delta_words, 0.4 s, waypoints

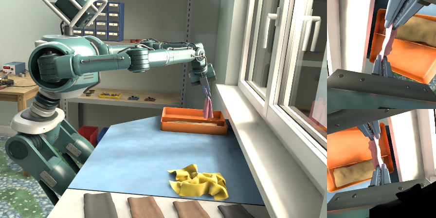R 221 329 1426, 36 89 28, 93 -36 -6, 3. L 228 331 1515, 34 94 -8, -94 34 6, 4. Base. Camera 1242, 2 28 96, 100 -6 0

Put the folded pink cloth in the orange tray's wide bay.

R right 0 tipaway 0 close 3 L right 0 tipaway 0 close 4 B500548499
